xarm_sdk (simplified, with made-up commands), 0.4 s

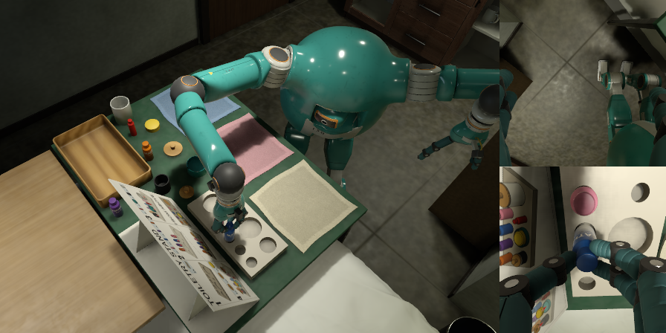R 582 -297 116, 0 0 -100, -76 65 0, 11, tips 0 -13 145, 12 15 146, -12 15 146. L 331 301 223, 0 0 -100, 0 -100 0, 126, tips 0 75 145, 12 -74 147, -12 -74 147. Base. Camera 1049 -225 1057, -58 -3 -81, -13 99 5
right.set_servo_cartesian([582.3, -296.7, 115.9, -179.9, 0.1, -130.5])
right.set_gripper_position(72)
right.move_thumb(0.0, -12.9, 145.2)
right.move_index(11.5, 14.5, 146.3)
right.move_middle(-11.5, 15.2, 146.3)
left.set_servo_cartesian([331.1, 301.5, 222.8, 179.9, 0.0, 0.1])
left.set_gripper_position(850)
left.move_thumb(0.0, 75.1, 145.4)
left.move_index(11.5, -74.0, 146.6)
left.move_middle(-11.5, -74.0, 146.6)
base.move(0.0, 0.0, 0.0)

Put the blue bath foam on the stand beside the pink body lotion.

right.set_servo_cartesian([582.1, -297.2, 111.7, -180.7, 0.2, -130.5])
right.set_gripper_position(0)
right.move_thumb(0.0, -0.9, 140.2)
right.move_index(11.5, 4.8, 142.5)
right.move_middle(-11.5, 5.4, 142.5)
left.set_servo_cartesian([330.9, 301.7, 222.8, 179.9, 0.0, 0.1])
base.move(0.0, 0.1, 0.0)
